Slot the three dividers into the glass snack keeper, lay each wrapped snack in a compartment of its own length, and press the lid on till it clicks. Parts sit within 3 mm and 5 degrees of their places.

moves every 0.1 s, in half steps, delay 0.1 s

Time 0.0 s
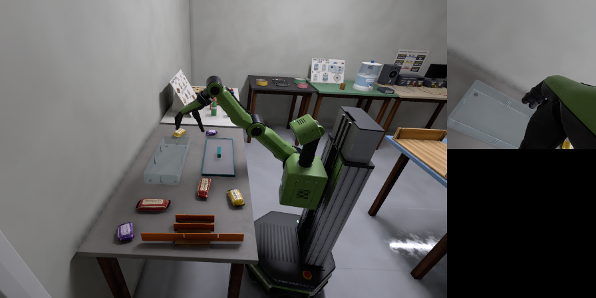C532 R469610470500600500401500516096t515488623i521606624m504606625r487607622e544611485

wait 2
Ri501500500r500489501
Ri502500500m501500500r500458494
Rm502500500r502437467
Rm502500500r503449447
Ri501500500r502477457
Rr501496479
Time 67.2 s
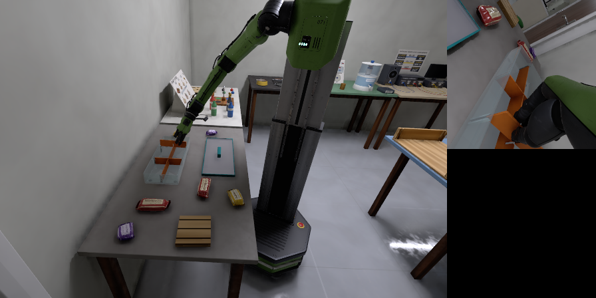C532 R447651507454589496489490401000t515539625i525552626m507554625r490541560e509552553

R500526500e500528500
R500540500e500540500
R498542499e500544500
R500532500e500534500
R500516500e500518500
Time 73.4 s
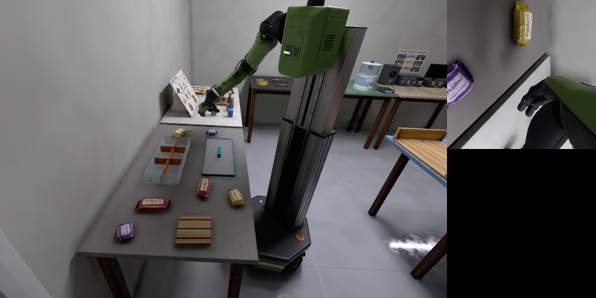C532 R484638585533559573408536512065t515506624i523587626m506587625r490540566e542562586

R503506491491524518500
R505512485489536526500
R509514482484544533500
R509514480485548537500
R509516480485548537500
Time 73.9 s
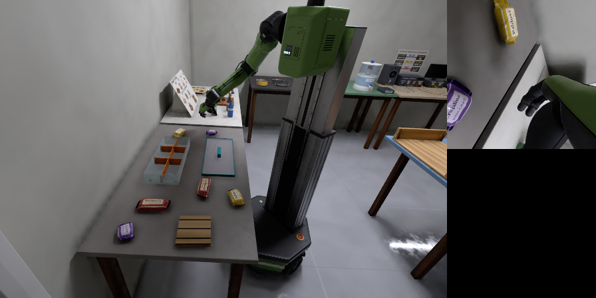C532 R486640581537571559408522532065t515506624i523587626m506587625r490540566e543564584

R509518480485548537500
R509516480485550537500
R511516481485550537500
R511518481485550537500
R513518481485550537500
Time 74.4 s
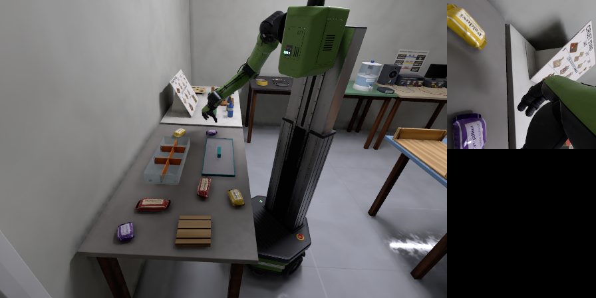C532 R488646575530590532427501569065t515506624i523587626m506587625r490540566e545567582

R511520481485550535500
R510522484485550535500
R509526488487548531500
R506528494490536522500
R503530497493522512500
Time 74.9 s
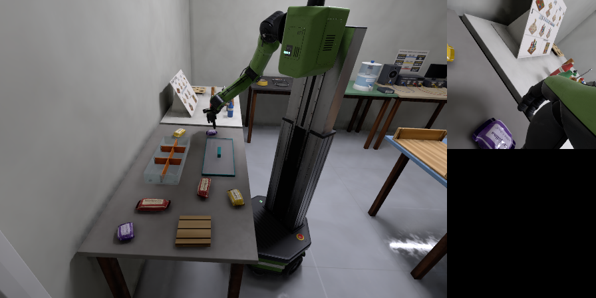C532 R490651570511599511462494592065t515506624i523587626m506587625r490540566e549571578

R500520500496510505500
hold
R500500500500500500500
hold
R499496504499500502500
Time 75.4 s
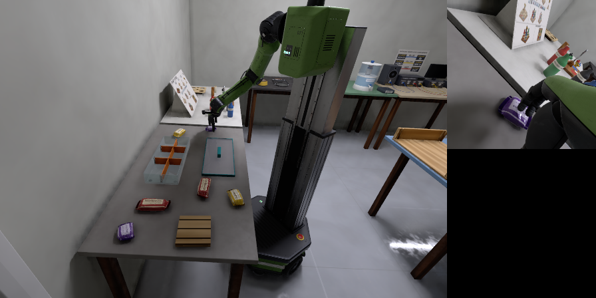C532 R490656570504600505477496597065t515506624i523587626m506587625r490540566e550573576

R497482526500496511500
R495470549499492521500
R497492550496492518500
R499522533492496510500
R498524516494500504500
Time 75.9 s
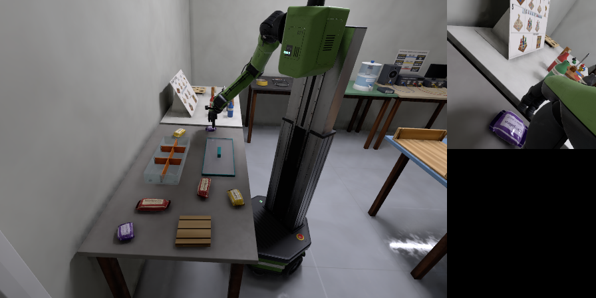C532 R489653577493600504473494596065t515506624i523587626m506587625r490540566e551566584

hold
hold
hold
R499480515499500508500
R497466526499498515500
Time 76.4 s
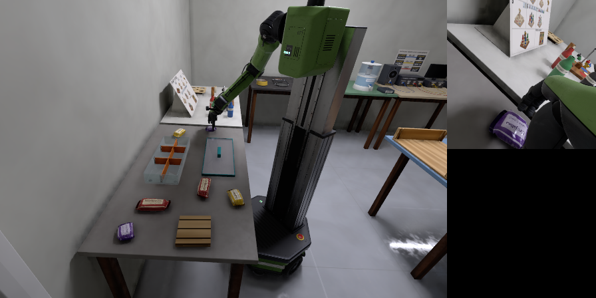C532 R489656579492600502473496596065t515506624i523587626m506587625r490540566e551566584

R499490525496500511500
R499524515492504504500
R500526506
hold
hold
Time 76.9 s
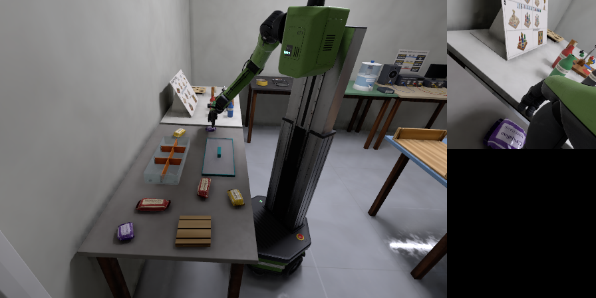C532 R488656584485599498475498597065t515506624i523587626m506587625r490540566e552562588

hold
hold
hold
R500518500499500497500
R499536502498500495500
R499544502498502493500
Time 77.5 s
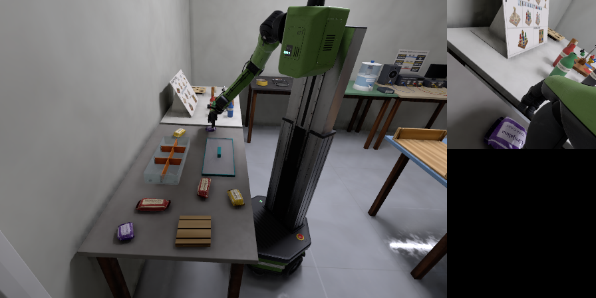C532 R488658584486599498475499597065t515506624i523587626m506587625r490540566e552563587

R498538499500502494500
R498522499
R500506500501500498500
hold
hold
R500500500
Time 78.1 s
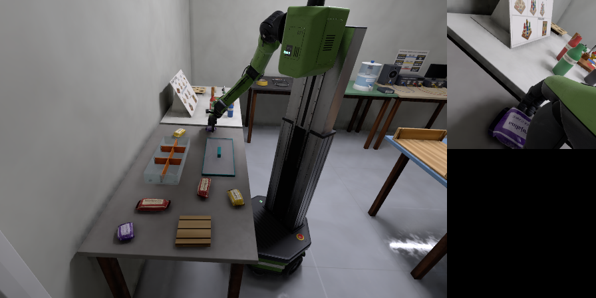C532 R488665584490599497475500597065t515506624i523587626m506587625r490540566e551569581

hold
Rt500510500i500492500m500492500
Rt500514500i500489500m500488500
Rt500513500i500489500m500488500
Rt500499500i500499500m500488500
Rt501504500i500499500m500500499
Rt501510499i500498499m500499498r500500498
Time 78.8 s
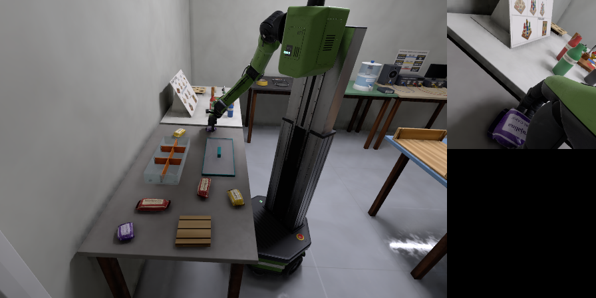C532 R488665584490599497475500597051t514512624i524579626m506577626r490540566e551569581

Rt501516498i500495499m500499498r500500497
Rt500513499m500496499
Ri499493499m500494499r500500497
Rr500500497
hold
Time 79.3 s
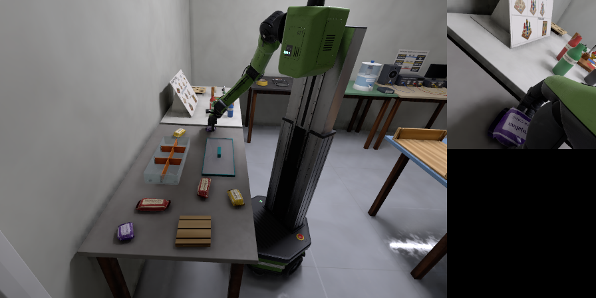C532 R488665584490599497475500597050t515515624i524580625m506579625r490540563e551569581

Rt501512498r500500497
hold
R501488498502500501500
R501468498504500501500r500501498
R499452504505490504500
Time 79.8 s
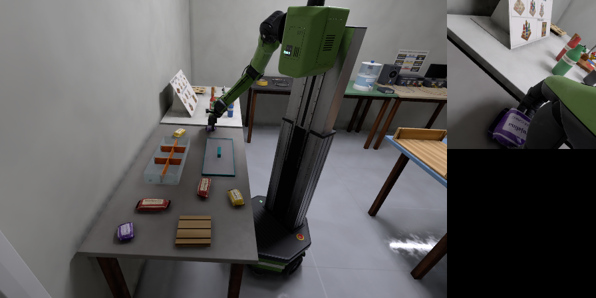C532 R488664584490599498476500597050t514514624i524579625m506578625r490540559e551568582

R494446511503474503500
R487444519502462501500r500501499
R480442527503454499500
R478446526503458499500
R481456519501466498500r500501499
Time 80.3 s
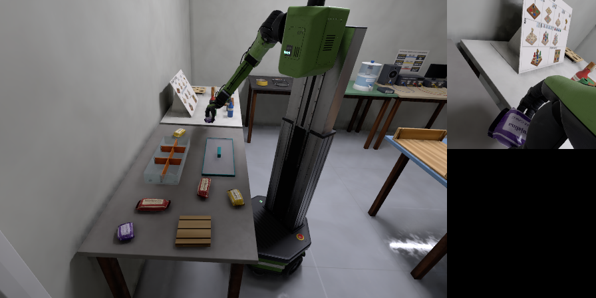C532 R485648589489599498449496586050t514514624i524579625m506578625r490542557e548551594

R487474508501480498500
R495488502
R500496500500498500500
hold
R500500500
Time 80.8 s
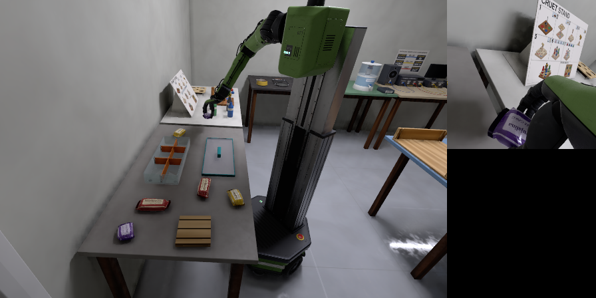C532 R482644590490599497438496578050t514514624i524579625m506578625r490543556e541539599

B500500503
B500500512
B500500526
R499500497 B500500540
B500500552
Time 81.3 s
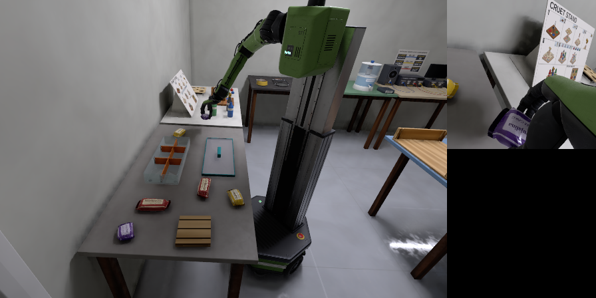C532 R479644587490599497436496576050t514514624i524579625m506578625r490543556e537539597

R499500497 B500500562
B500500570
R501498498 B500500575
B500500577
R501500498 B500500576
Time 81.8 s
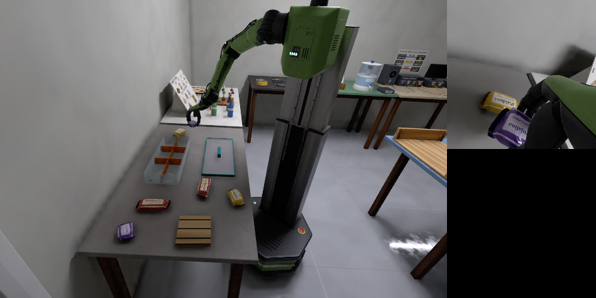C532 R460644553491599494418496557050t514514624i524579625m506578625r490543556e516540581

B500500573
B500500567
B500500558
B500500548
B500500536
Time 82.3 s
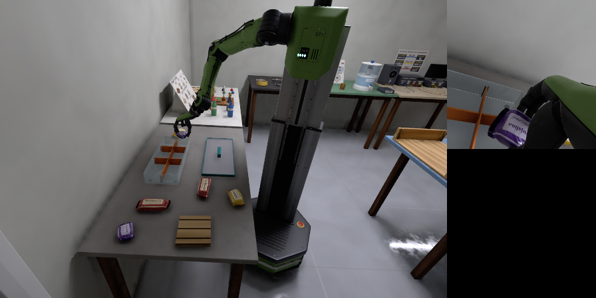C532 R450644518493599493407496536050t514514624i524579625m506578625r490543556e497540558

R501498503 B500500522
B500500509
R501498504
hold
R500500500
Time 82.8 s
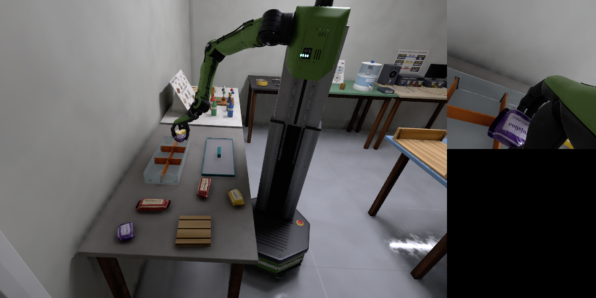C532 R449644510494599492405496530050t514514624i524579625m506578625r490543556e493539550

hold
hold
R497500503500498500500
R474498514501490498500
R446498525503478497500
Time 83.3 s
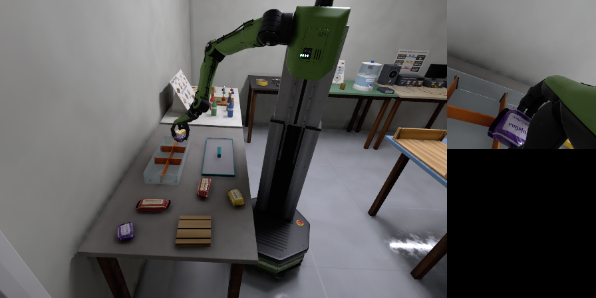C532 R449644511494599492404497529050t514514624i524579625m506578625r490543556e493539550

R421494535504468495500
R411494540503464492500
R436510530498474495500
R471526515494488498500t502512499i500494500
R495524502494496500500
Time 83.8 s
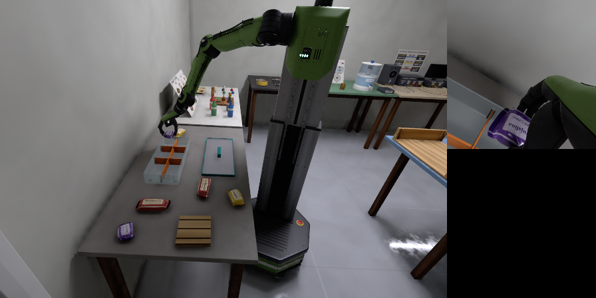C532 R431645520501600492400501505050t514514624i524579625m506578625r490543556e487534547

R501510498
hold
hold
hold
hold
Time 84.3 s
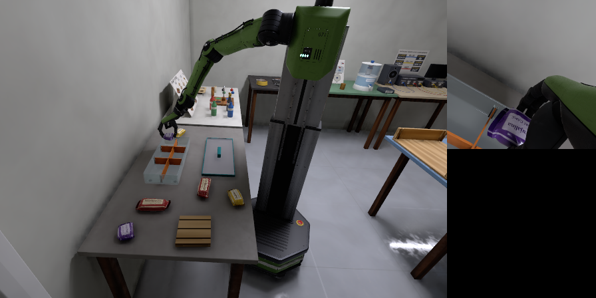C532 R431647519501600490400501504050t515514624i524579625m506578625r490543556e490539548

R500510500499500502500
R500522500
R500528500497500501500
R500526500497500501500
R500516500
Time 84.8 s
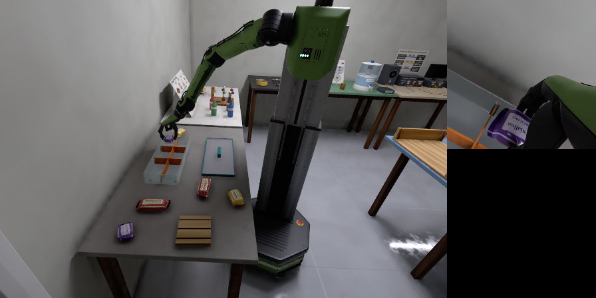C532 R431651520500599489400500504050t515514624i524579625m506578625r490543556e493544548

hold
hold
hold
R500500500t500506500i500497500m500497500
Rt499500500i500499500m500499500
Rt500499500i500502500m500502500
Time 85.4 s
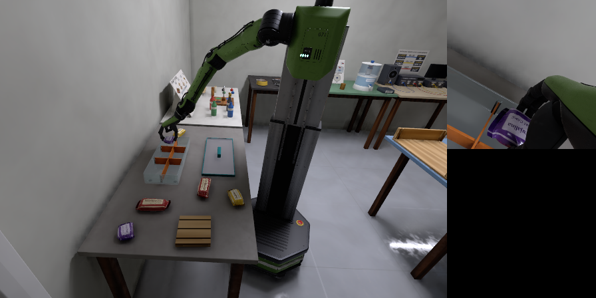C532 R431653520499599489400500504050t515514624i524580626m506578625r490543556e495547547

Rt500498500i500503500m500503500
hold
hold
Rt500499500m500502500
hold
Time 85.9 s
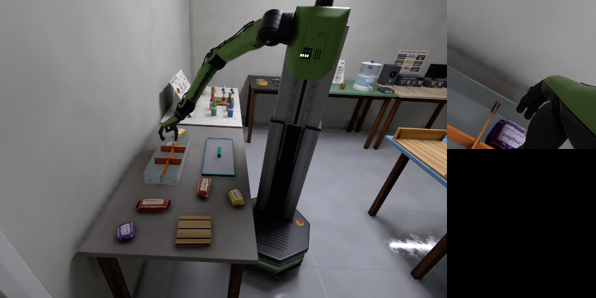C532 R431653520499599489400500504055t515512624i524582626m506580625r490543556e495548547

Rm500502500
hold
Rm500502500
R510502502497498497500m500503500
R524504504491496490500
R538506507488496487500m500501500r500500501
R543504509486496484500r500498505
R535508508488498487500m500499500r500499505
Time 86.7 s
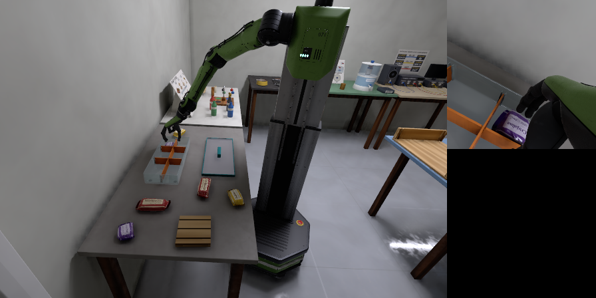C532 R437654520506598482400507501057t515511624i524583626m506583625r490543556e495546549

R517514506489498494500r500499505
R503516499492500499500r500499505
R493508491495500502500r500499505
R491502488
R496500494497500501500
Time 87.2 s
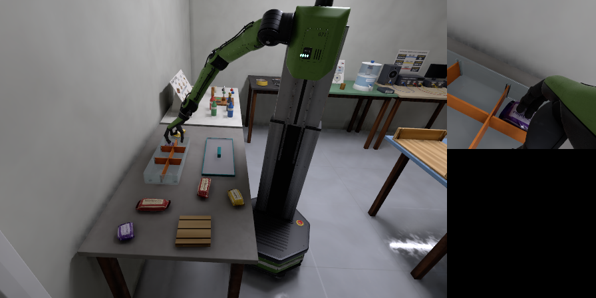C532 R439656520510596475400510500056t515511624i524583626m506582625r490541565e498548550

hold
Rm500501501
hold
R500494500502500501500
R500486500504500499500
R506484502505500498500
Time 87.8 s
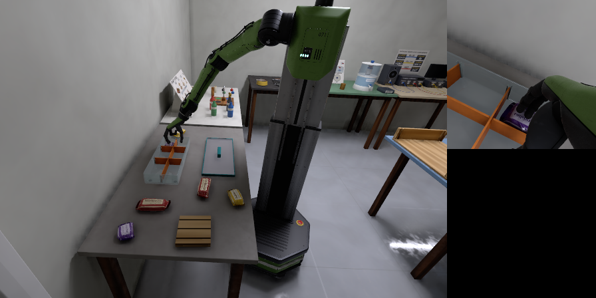C532 R439656520510596475400510500057t515511624i524583626m506582626r490541566e498549549

R516490510506500496500
R517502512
R509516510498500499500
R500518500496500501500
R494510494495500502500
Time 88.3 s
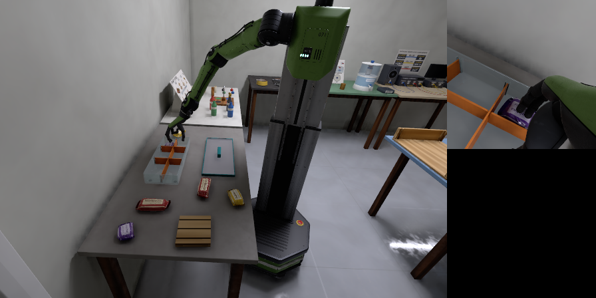C532 R441655522511597477401512500057t515511624i524583626m506583626r490541566e497546551

R495504492496500501500m500501500
hold
Rm500503501
Rm500504501
hold
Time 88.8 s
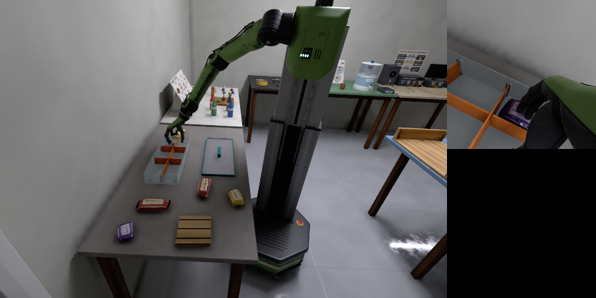C532 R440657520510596475401510500055t515511624i524583626m506580624r490541566e498549550

R500502500m500505502
R498500499m500505502
R498500499498500499500m500506502
Rm500507502
Rm500507502
Rm500508502
hold
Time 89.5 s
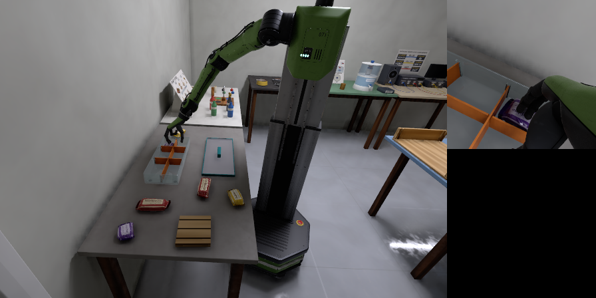C532 R439656520510596474401510500056t515511624i524583626m506580625r490541566e498549549

hold
R504500501501500498500m500508502
R505488504501500496500
R503466503503500492500m499508501
R502462501503500492500m500501499
R501476498m500495499
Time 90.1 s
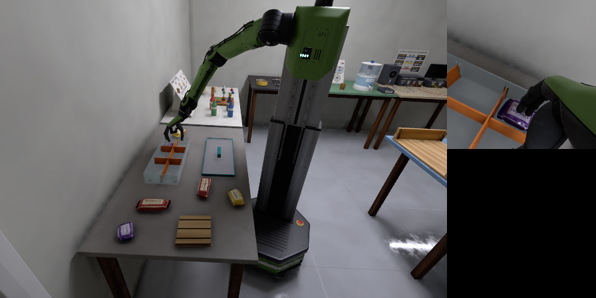C532 R440652521513596476401513500060t515511624i524583626m506588627r490541566e496544550

Rm500494499
hold
R502500501
hold
R502500501500500500500
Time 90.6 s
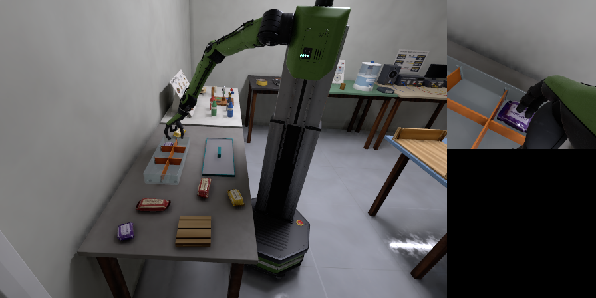C532 R440651521514596476401514500057t515511624i524583626m506583625r490541566e493540550

hold
R503498499
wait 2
R500500500
R498502499
R483514489495502507500
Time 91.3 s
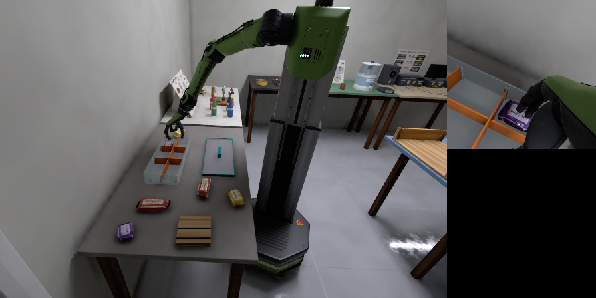C532 R440651521514596476401515500057t515511624i524583626m506582625r490541566e493540550

R469526480490502511500
R474528482490502509500
R490524492494500506500
R503514499497500501500
R509506499500500500500
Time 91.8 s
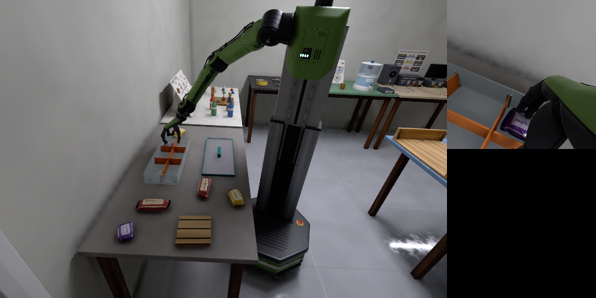C532 R435656517508595470400509500057t515511624i524583626m506582625r490541566e498551548

R507502498503500499500
R504502499
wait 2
R502500501
R499494502m500500501
R497476501501500496500
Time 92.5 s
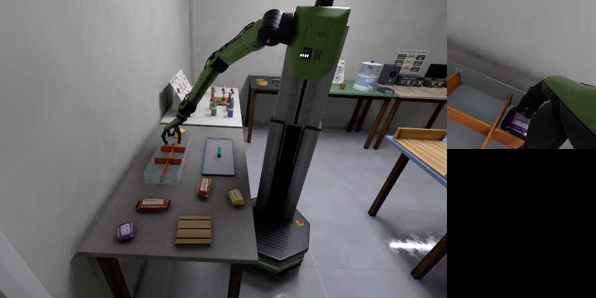C532 R436656517508595471400508500057t515511624i524583626m506582625r490541566e498551547

R498460499503500492500
R501468498
R503486499
hold
hold
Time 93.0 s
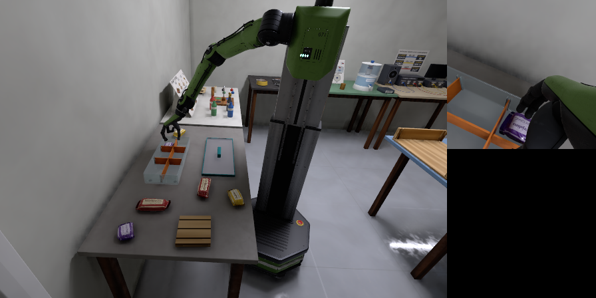C532 R436651517511595472401512501057t515511624i524583626m506582626r490541566e494543549

R501482498498494495500t500497500i499503500m500503500
R505466487494490487500
R522464451481484481500
R543474416468480476500i500501500
R559484400463480478500
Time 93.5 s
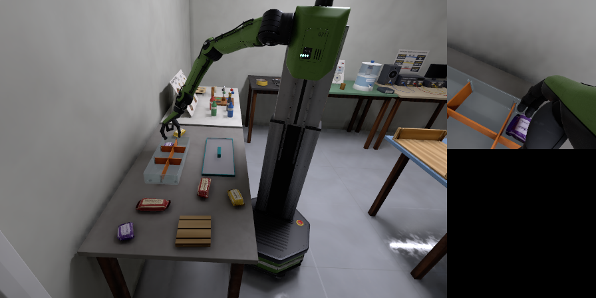C532 R438645513521592467402519493062t515508624i523585626m506585626r490541566e489537548

R567490397464484483500
R573498399464490487500
R575502399465494492500
R579504399467494497500
R580506401470496500500
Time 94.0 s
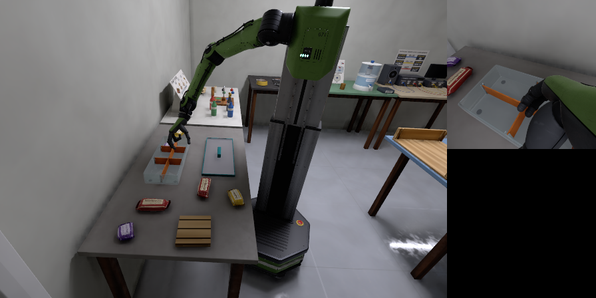C532 R456643485538573443408527473062t515508624i523586626m506585626r490541566e493544548

R581508404472498501500
R578506409476500502500
R564506428483500505500
R546506449490500505500
R524504475
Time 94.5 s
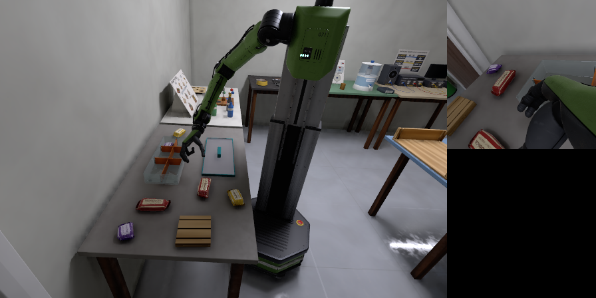C532 R476644461538559429408518466062t515508624i523586626m506585626r490541566e508561547

R507500492498500499500
hold
hold
hold
hold
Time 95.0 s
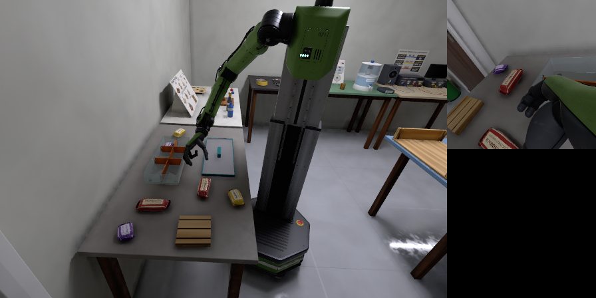C532 R479644457537558427408517466062t515508624i523586626m506585626r490541566e511564546

B500500497
B500500486
B500500469
B500500453
R501500504 B500500442
B500500433
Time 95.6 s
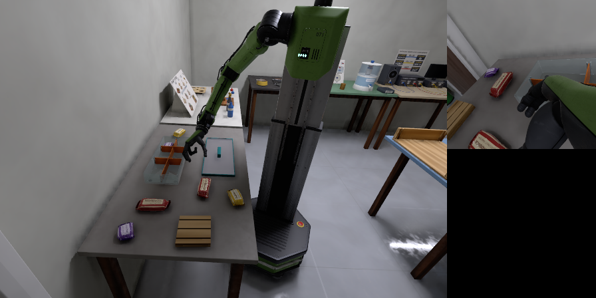C532 R476644466532558425405517473062t515508624i523586626m506585626r490541566e515564553

B500500428
B500500427
B500500430
B500500437
B500500448
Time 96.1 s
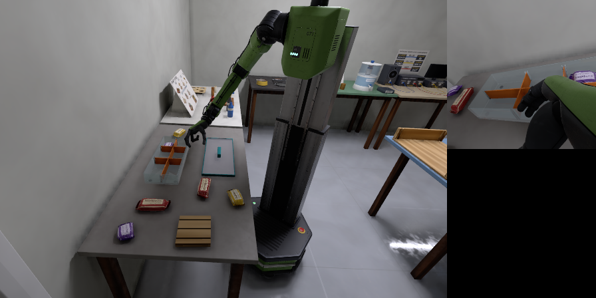C532 R473644498512558419401517498062t515508624i523586626m506585626r490541566e532564572

B500500462
R499500497 B500500478
hold
R499500496
hold
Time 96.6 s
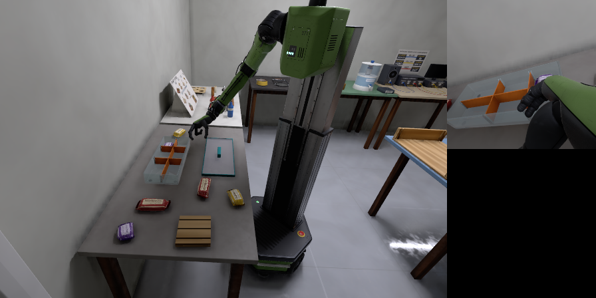C532 R474644513502558418402517510062t515508624i523586626m506585626r490541566e541564579

hold
hold
R507504469501500504500
R516508433499502508500
R524512398500502513500
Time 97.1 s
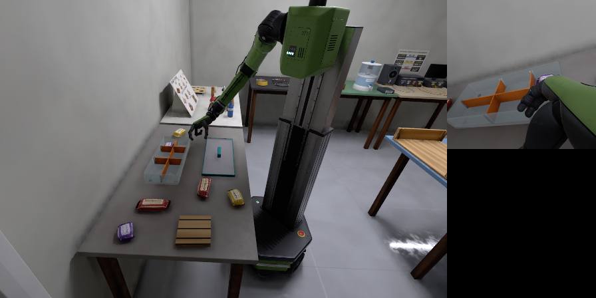C532 R474645510501558419402516510062t515508624i523586626m506585626r490541566e542565578

R529512379502502513500
R531512367502502513500
R531510367503500510500
R530508369505498508500
R530508369506496506500
